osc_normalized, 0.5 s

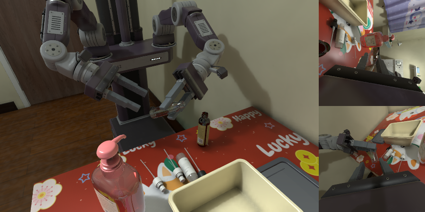R 601 -150 851, 48 72 -51, 73 -65 -23, 52. L 675 -89 835, 40 -84 -37, -20 -48 86, 30. Camera 1075 -279 1147, -77 31 -55, 41 91 -6

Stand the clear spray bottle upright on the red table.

[0.001, -0.453, -0.003, -0.008, -0.003, -0.226, 0.05, 0.057, -0.159, -0.125, 0.331, -0.422, -0.091, 0.54]
